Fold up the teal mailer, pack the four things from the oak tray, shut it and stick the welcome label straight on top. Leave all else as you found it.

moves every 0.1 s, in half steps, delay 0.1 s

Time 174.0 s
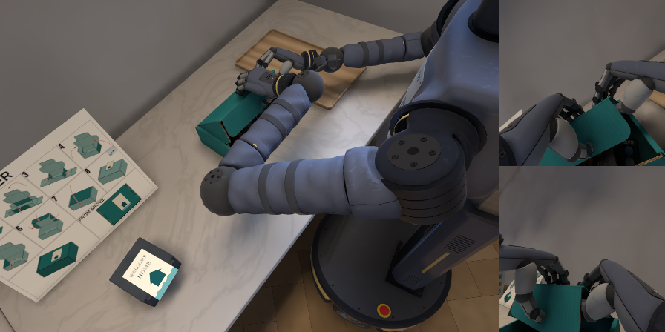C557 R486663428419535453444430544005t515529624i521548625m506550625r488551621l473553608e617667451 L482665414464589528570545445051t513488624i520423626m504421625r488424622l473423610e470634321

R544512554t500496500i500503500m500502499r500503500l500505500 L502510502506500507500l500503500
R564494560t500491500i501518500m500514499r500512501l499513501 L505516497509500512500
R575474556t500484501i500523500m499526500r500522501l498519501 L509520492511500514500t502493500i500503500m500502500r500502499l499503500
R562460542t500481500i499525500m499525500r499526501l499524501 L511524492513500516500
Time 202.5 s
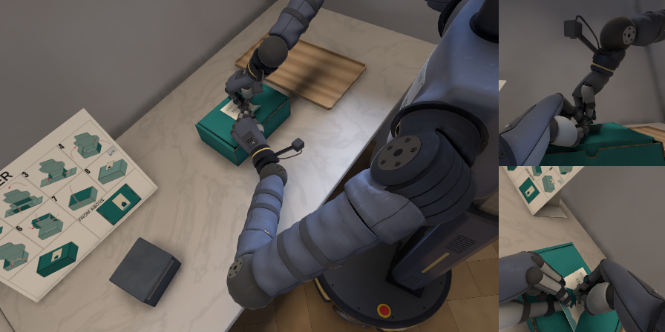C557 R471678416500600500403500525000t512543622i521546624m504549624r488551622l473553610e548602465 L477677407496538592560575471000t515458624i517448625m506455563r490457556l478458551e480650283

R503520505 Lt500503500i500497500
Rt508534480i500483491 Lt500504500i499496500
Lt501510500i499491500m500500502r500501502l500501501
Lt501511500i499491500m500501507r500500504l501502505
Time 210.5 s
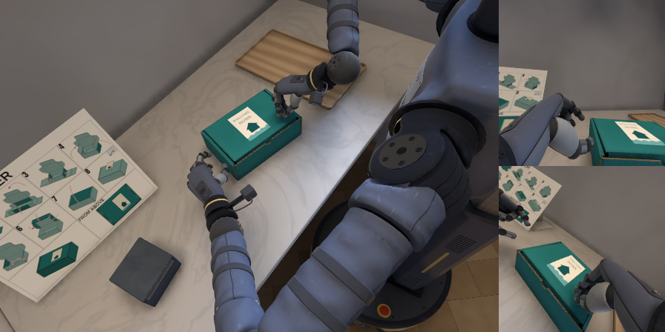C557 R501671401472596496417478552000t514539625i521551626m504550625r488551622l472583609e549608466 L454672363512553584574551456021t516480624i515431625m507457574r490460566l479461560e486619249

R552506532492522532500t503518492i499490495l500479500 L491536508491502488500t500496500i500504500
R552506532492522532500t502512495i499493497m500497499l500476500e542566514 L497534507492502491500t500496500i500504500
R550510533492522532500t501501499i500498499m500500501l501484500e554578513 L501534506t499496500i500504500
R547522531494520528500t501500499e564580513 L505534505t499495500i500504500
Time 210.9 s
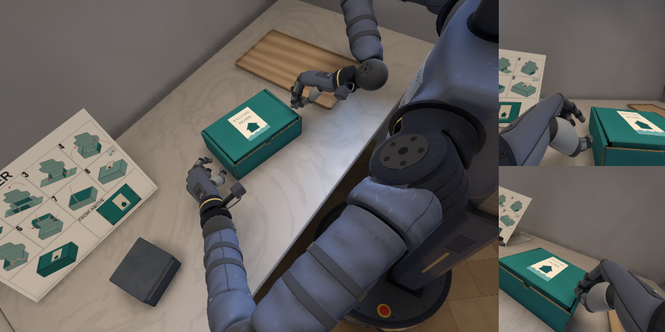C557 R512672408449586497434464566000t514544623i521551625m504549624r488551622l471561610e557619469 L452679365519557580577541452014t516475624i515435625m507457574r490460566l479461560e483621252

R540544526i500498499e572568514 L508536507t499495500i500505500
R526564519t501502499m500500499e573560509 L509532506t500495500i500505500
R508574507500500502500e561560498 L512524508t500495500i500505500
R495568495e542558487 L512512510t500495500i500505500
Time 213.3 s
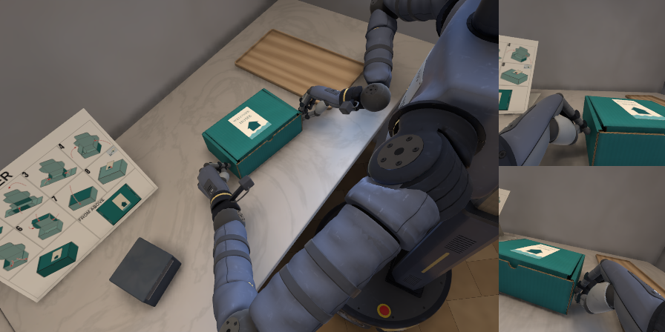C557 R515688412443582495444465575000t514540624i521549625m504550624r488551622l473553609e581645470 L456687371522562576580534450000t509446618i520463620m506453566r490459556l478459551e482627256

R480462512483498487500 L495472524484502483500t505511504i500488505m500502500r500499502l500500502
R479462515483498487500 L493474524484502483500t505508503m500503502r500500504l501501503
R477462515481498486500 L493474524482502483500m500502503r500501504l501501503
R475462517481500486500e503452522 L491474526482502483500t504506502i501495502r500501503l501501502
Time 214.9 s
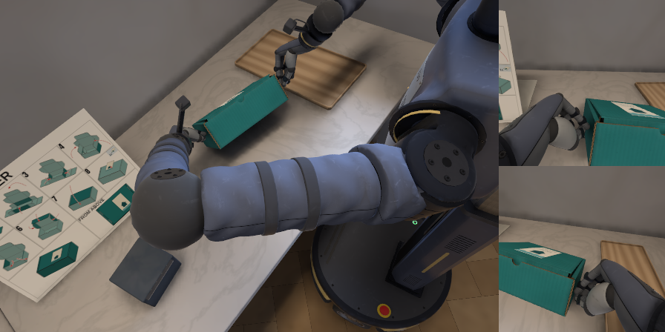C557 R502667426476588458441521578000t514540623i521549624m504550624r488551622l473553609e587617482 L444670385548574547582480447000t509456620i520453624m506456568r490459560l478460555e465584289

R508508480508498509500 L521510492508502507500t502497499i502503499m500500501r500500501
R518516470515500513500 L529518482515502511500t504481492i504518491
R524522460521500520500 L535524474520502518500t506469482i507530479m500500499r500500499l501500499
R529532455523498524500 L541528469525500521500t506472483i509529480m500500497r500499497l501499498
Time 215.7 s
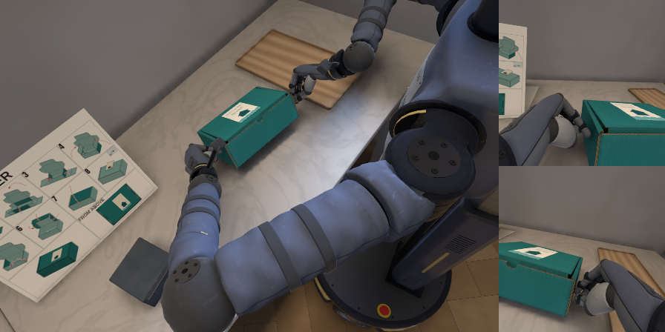C557 R511678417456588481440487579000t514539623i521549624m504550624r488551622l473553609e583632477 L453679376533569565583512445000t509444614i521469616m506454566r490458558l479459553e471607266

R517544472521500522500 L529536482523500520500t501516506i502482508m500500498r499499498l500499498e524556479
R512536477516498519500 L524532489520500516500i502487505m500501500r500500501l500500501e511538496
R508530480513498516500 L519528494517502513500m500502502r500501502l500501502e503528505
R505524487510498510500 L516520497512502510500t502490496i503510495m500502504r500501504l501501503
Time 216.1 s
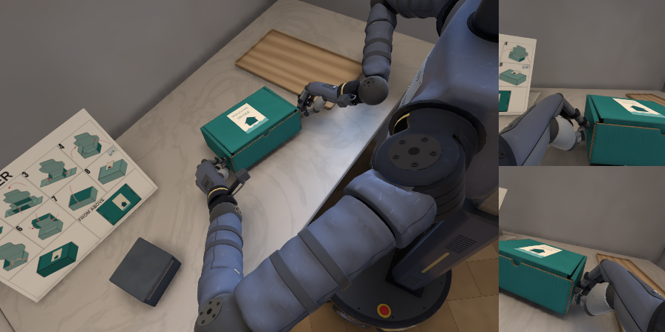C557 R515687412443582495444466575000t514540623i521549624m504550624r488551622l473553609e581643471 L457686371522562575580533450000t510458620i521451625m506454563r490457556l478458551e477619260

R502516489508500507500 L514514499509502506500t504474488i505525485m500501502r500501502
R498506490503500505500 Lt506467481i505529478m500499500r499500500l501500500
R496502493501498504500 Lt506477486i507515488m500500497r500499497l500499498
Lt505492496i506503498m500500497
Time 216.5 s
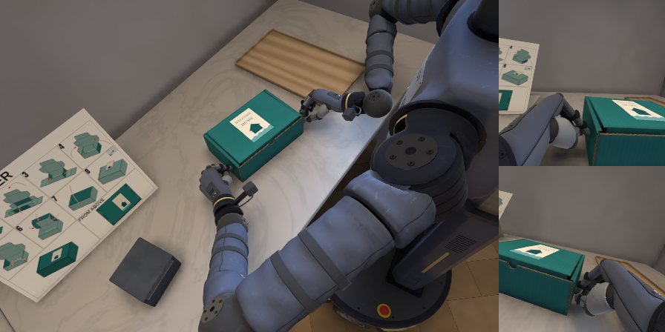C557 R516691411439579500446458573000t514539623i521549624m504550624r488551622l473553609e580648468 L458689370519558579578540452000t509444614i520469616m506456566r490458559l479459554e477622260

Lt503502502i502490508m500499498l500499498
Lt502508505i502485510m500500497r500499498l500499498
Lt501515506i502480510m500500497r500499498
Lt501516506i504480509
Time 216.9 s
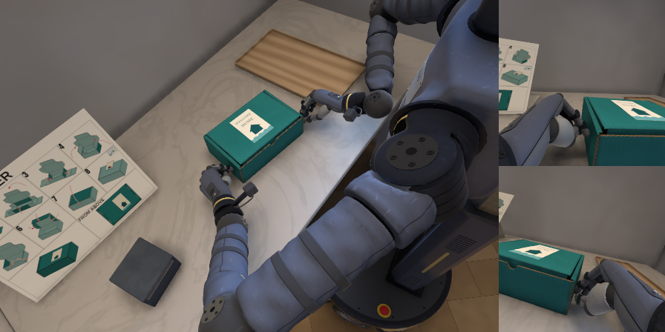C557 R516691410439579500446458573000t514540623i521549624m504550624r488551622l473553609e580648468 L458689369520558579577540451000t510444614i518467617m506454564r490457556l478458551e477622260

L508502507i503482508m500501502r500501502l501501502
Rt501503500 Li501489504m500501504r500501503l501501503
Ri500501501 Lt502499501i501502500m500501505r500501504l501502504
Lt503481494i502521490r500501503
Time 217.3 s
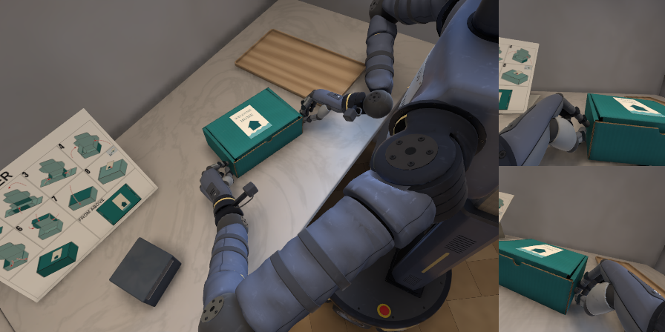C557 R516691410439579500446458573000t514540623i521549624m504550624r488551622l473553609e580648468 L458689370519558579578540451000t511459620i522448626m506455564r490458557l478459552e477622260

Rt501503499 Lt506468484i505535478m500500501r500500501l500500501
Lt506469482i508533477m500500498r499499498l500499498
Lt507481490i508522487m500500497r499499497
Lt505498499i502500501m500500497
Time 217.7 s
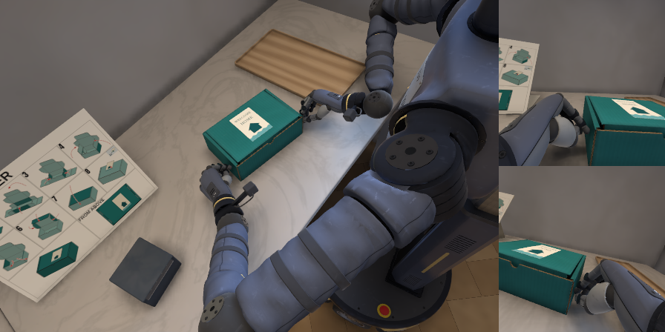C557 R516691410439579500446458573000t514540624i521549625m504550624r488551622l473553609e580648468 L458689370519558579578540452000t509443615i520468616m506455566r490458559l478459553e477622260

Lt504506504i502488508m500500497r500499498l500499498
Lt503513505i501482509r500499498
Lt502515506i501483508m500500498
Lm500501501r500501501l501501501
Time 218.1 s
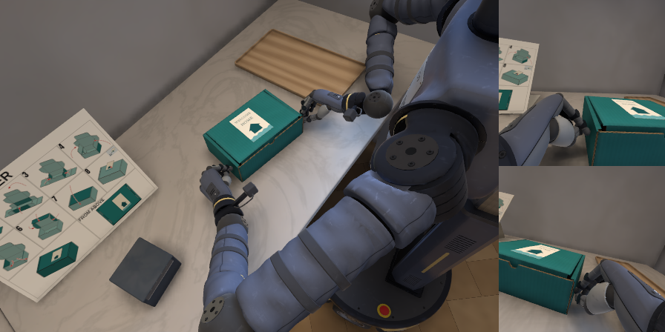C557 R516691410439579500446458573000t514540623i521549625m504550624r488551622l473553609e580648468 L458689369519558579578540451000t510447617i520464619m506454563r490457556l478458551e477622260

Li501490504m500502503r500501503l501501503
Lt502504502m500501504r500501503l501501503
Lt503492498i502508496m500501504r500501503l500501503
Ri501500500 Lt504476490i504524487
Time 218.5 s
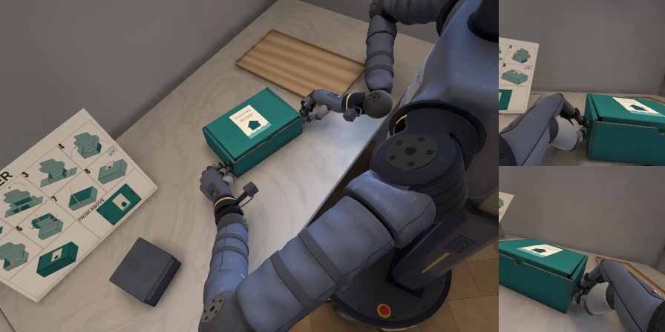C557 R516691410439579500446458573000t514540623i521550625m504550624r488551622l473553609e580648468 L458689370519558579578540451000t511459621i521450626m506456565r490458558l479459553e477622261

R500500500 L502500500t507465480i506535476m500500499r500500499l500500499
R505498505 L497498495t506473484i505526481m500500497
R510486508 L487494484t507486492i506511491m500500499r500500499
R515468511e531494512 L481486475t504506503i501487506m500502504r500500502l501500502
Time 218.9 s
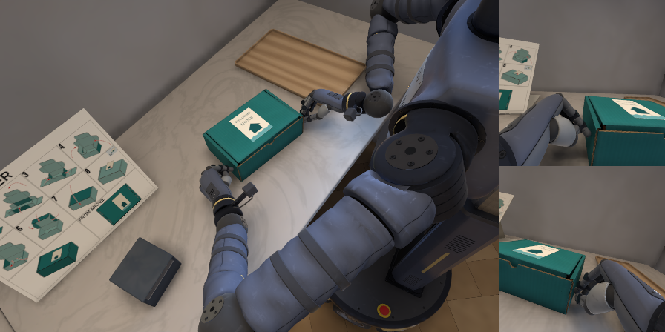C557 R516691411439579499445458573000t514540623i522550625m504550624r488551622l473553609e581647468 L458689369520558579578540451000t509443615i521470615m506455566r490458558l478459553e477622260

R512444508 L481476467t500529508i499469512m500500505r500500504l501501506
R505428503i499499499 L483466459t498540508i498453511m500501507r500501504
R487428495501496494500t501503499 L484458450t497541506i501455508m500500505r500500502l500501504
R468444484501492487500 L485456448t501530502i499468502r500500502
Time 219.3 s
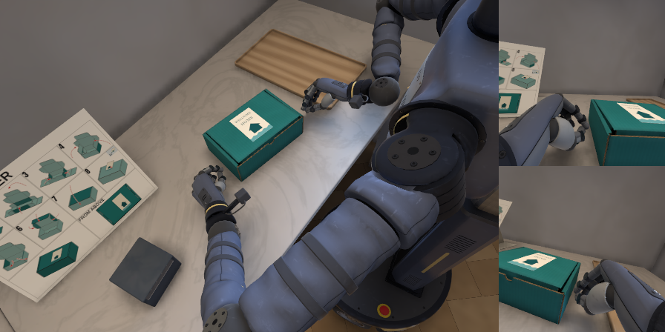C557 R519680412439579499445458573000t514540623i522550625m504550624r488551622l473553609e585645471 L454684363520558579578540451001t509465622i521443625m506456571r490459562l479460558e480617255

R450464474504484479500t501503500i500498500e438472497 L488460453t505516500i498485499r500500502
R438482466504478471500t502504500i499497500e425464493 L492466461t505507500i497495499r500500502
R431490463505476466500e424462489 L495470466t504501500i497500499
R429492464505476466500e427462485 L496472470r500501501
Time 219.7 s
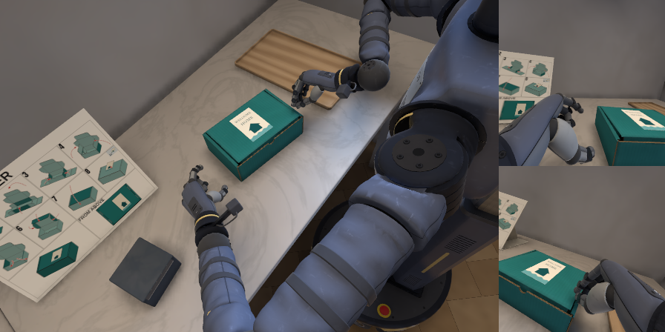C557 R509672407452587495432466565000t514541624i521551626m504550625r488551622l473553609e573639470 L451676352520558579578540451045t512494624i518412626m506456574r490459564l478461559e486611247

R429492464503476467500i500497499e430460480 L498480480r500501501
R431494463503476467500e432462475 Lt501499501i499501500
R442502465506484468500e431472465
R453514469508494470500e433486455
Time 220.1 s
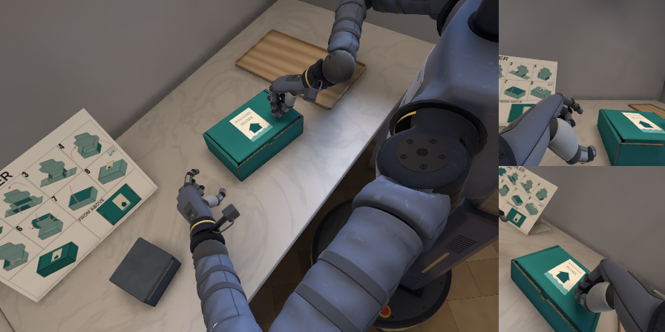C557 R495671399476597492415483551000t514541624i521550626m504550625r488551622l473553609e558631466 L451671348520558579578540451044t514494624i516413626m506456574r490460566l478461559e490608243

R459520470510500471500e434490446 Lt501499500i499501500
R461520469511502473500t501503499i500498499 Lt501499500
R473522479508500482500
R490524492
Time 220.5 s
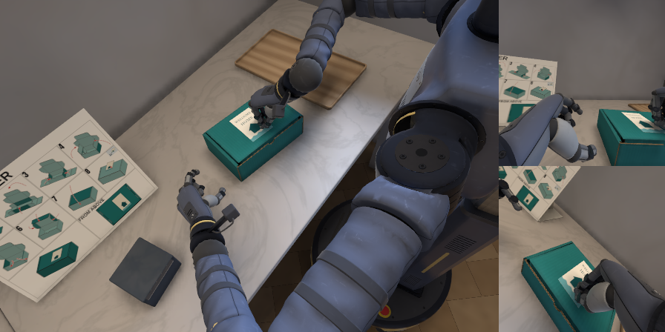C557 R486674393498600498412499548000t514541624i521550626m504550625r488551622l473553609e544628455 L451672348520558579578540451042t515492625i515414626m506456574r490460566l478461559e490608243

R502524502t501503499
R503520504i500501500
R500518502
R500518500
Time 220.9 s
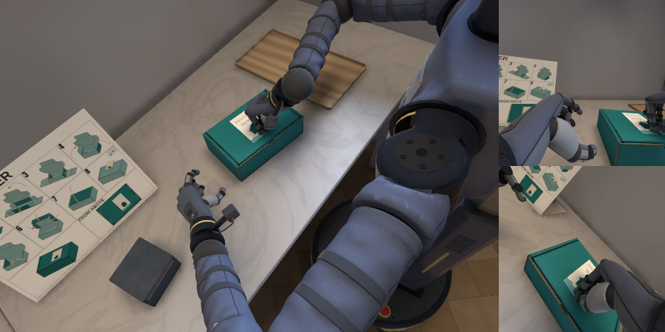C557 R485679392501600500412501548000t514540624i521548625m504550625r488551622l473553609e543630453 L451672348520558579577540451042t515492625i515415626m506456574r490460566l478461559e490608243

R500512500t502507497i500499499m500498499
Rt504523490i499491495m501495497
Rt507535481i498483491m501491496
Rt508539477i498482489m501490495 L498502500
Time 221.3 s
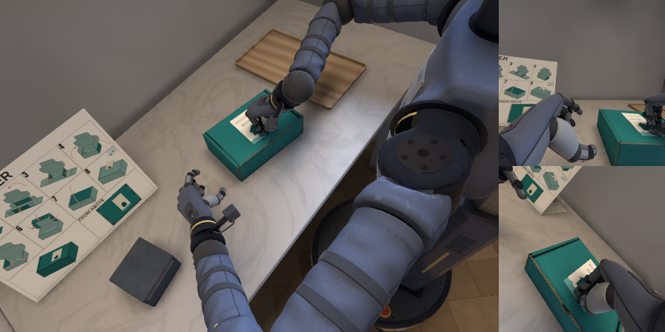C557 R485680391501600500412501548000t513540624i521547624m504549624r488551622l473553609e543631453 L451671348520558579577540451042t515492625i515415626m506456574r490460566l478461559e490608243

Rt508537478i498483490
Rt508534480
Rm503492496
hold
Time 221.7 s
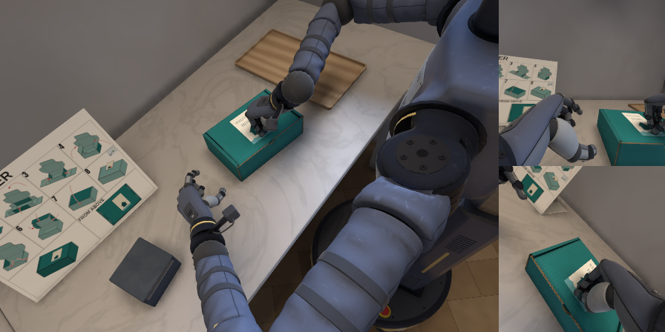C557 R485680391500600500412501548000t512546622i521546624m502548623r488550622l473553609e543631453 L451672348520558579577540451042t515492625i515415626m506456574r490460566l478461559e490608243

hold
Rm500490495 L500498500
Ri498482490
Rt506527484i499485492m498492496
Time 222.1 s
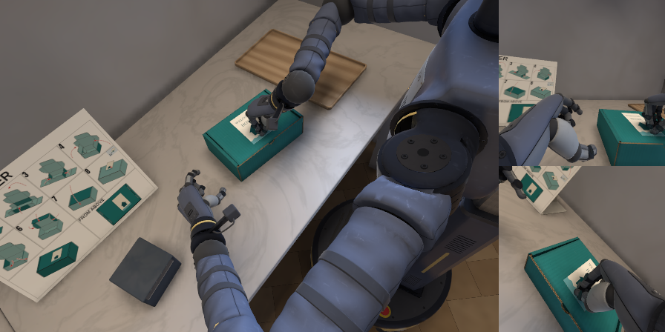C557 R485680392500600500412500548000t513546622i521547624m506550624r488550622l473553609e543631453 L451671348520558579577540451042t515492625i515415626m506456574r490460566l478461559e490608243

Rt505520489i499489495m497494498
Rt504511494i500494497m497496499
R501504504t504501498i500499500m499499501
R503490504t502494501i499505502m499502502 L500500502
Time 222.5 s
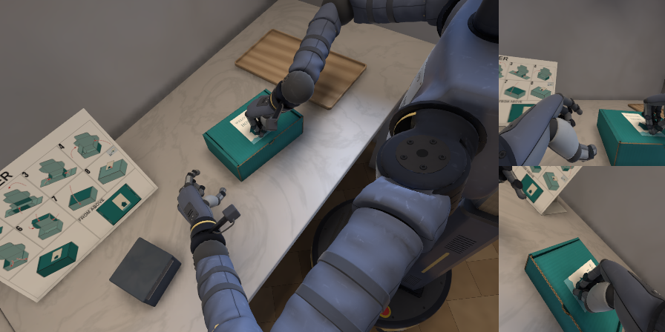C557 R485680391500600500412500548000t514548621i524546624m504549624r488550622l473553609e543631453 L451671348520558579578540451042t515492625i515415626m506456574r490460566l478461559e490608243

R505468503t502494501i500505502m500504502r500502500l499501500
R506440501t502485502i502512503m499512502r499509501l499509501e491468504
R520426500t501490501i501509501m500509500r500508500l499507500e494464509
R543422501t500483501i500517501m500516500r500512500l500513500e502466518
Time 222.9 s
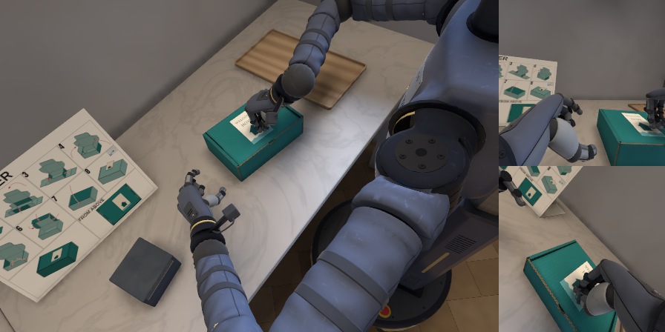C557 R486674392501600500412501548000t515539622i523553626m503554626r487553622l472555610e542628453 L451671348520558579578540451042t515492625i515415626m506456574r490460566l478461559e490608243

R567430508t500481501i499524500m501517499r501519499l500516500e508448527
R585444517t500475501i499522500m501520500r500524500l501522501e514420538
R592462522t500474500i498526498m501521500r500527500l500526498e521410541
R582476522t500474500i499525498m501523501r500523501l500521495e523416532
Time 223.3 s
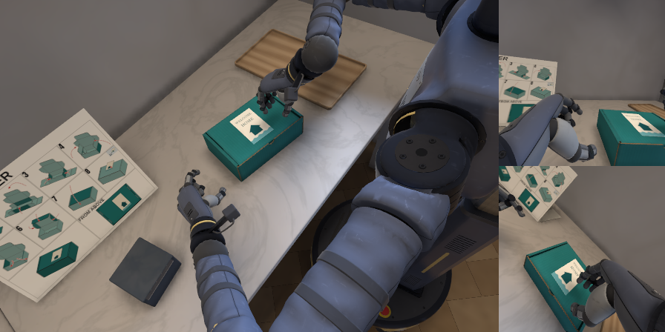C557 R498659393500600500412500548045t515517624i523578627m503575626r488574622l471575611e543616459 L451671348520558579578540451042t515492625i515415626m506456574r490460566l478461559e490608243

R559486518t500479499i499522497m500525499r500524499l501516494e521438524
R533494511r500516499e513466512
R513498505i499504499l500507496
Rl499506497
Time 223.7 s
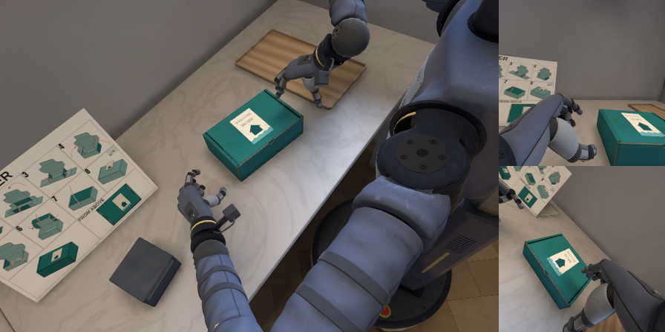C557 R512655397500600500412500548096t515489623i522603625m504604626r487604622l473598606e548603465 L451671348520558579577540451042t515492625i515415626m506456574r490460566l478461559e490608243

Rl499505497
hold
hold
hold
